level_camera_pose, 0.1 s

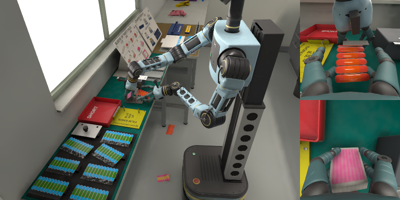R -159 841 1179, -24 95 21, 12 -19 97, 41, tips 18 -29 131, 19 28 131, -19 29 131, -19 -28 131. L -74 822 1143, -93 31 18, 19 0 98, 112, tips 19 66 131, 19 -66 131, -19 -19 130, -19 28 132. Base. Camera 1675, -2 60 80, 100 3 0
R460710545476595521512481597041t500500500i500500500m500500500r500500500 L482705536407531518519500598112t500500500i500500500m500500500r500500500 B500500500

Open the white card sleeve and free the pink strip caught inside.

R460710545475595521511481598042t500499500m500493498r500504500 L481706536407531518519500598112t500500501r500495499
